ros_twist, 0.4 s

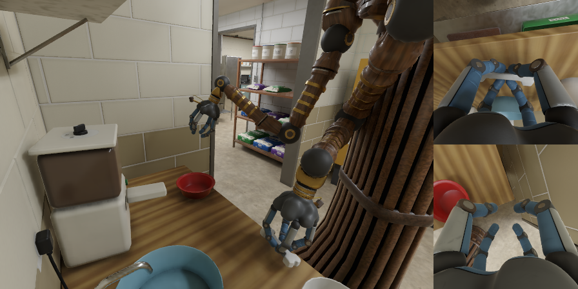R 705 -225 232, 43 10 -90, -29 -93 -24, 56, tips 0 -38 179, 38 0 179, 0 38 179, -38 0 179. L 308 310 50, 24 14 -96, -97 15 -21, 21, tips 0 21 176, 19 6 175, -3 -19 175, -20 -6 175. Camera 442 827 557, 14 -93 -35, -99 -16 3

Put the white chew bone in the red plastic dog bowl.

right_twist: {linear: {x: 0.000, y: 0.000, z: 0.000}, angular: {x: 0.00, y: 0.00, z: 0.00}}
right_gripper: {position: 0.056}
right_thumb: {thumb_x: 0.000, thumb_y: 0.000, thumb_z: 0.000}
right_index: {index_x: 0.000, index_y: 0.000, index_z: 0.000}
right_middle: {middle_x: 0.000, middle_y: 0.000, middle_z: 0.000}
right_ring: {ring_x: 0.000, ring_y: 0.000, ring_z: 0.000}
left_twist: {linear: {x: 0.149, y: -0.001, z: 0.112}, angular: {x: 0.06, y: -0.21, z: -0.04}}
left_gripper: {position: 0.007}
left_thumb: {thumb_x: 0.000, thumb_y: -0.014, thumb_z: -0.012}
left_index: {index_x: -0.016, index_y: -0.005, index_z: -0.013}
left_middle: {middle_x: 0.005, middle_y: 0.018, middle_z: -0.015}
left_ring: {ring_x: 0.018, ring_y: 0.012, ring_z: -0.015}
